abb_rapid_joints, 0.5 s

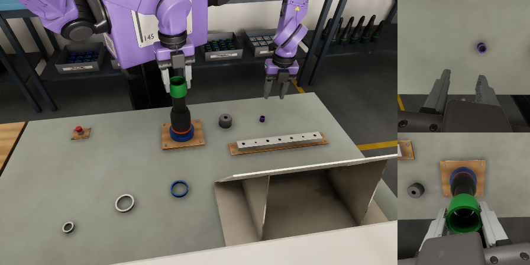R joints 143 29 57 130 -32 -75 114, 327 -71 209, 0 0 -100, -25 -97 0, 49. L joints 148 33 13 125 -47 -48 22, 410 254 92, 0 0 -100, -57 -82 0, 42. Torso joints 734. Base. Camera 838 -314 601, -59 36 -72, 53 85 -2
T_ROB_R: MoveAbsJ [143.0,29.4,57.2,130.4,-32.5,-74.8,114.1], vmax, fine, tool0;
T_ROB_R: g_MoveTo 48.8;
T_ROB_L: MoveAbsJ [147.5,33.0,12.6,124.9,-46.5,-47.8,22.0], vmax, fine, tool0;
T_ROB_L: g_MoveTo 42.2;
Set_torso [734.1];
Set_base [0.0,0.0,0.0];

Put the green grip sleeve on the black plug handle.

T_ROB_R: MoveAbsJ [141.9,28.5,55.9,130.9,-35.2,-72.3,114.2], vmax, fine, tool0;
T_ROB_R: g_MoveTo 38.9;
Set_base [0.1,0.0,0.0];
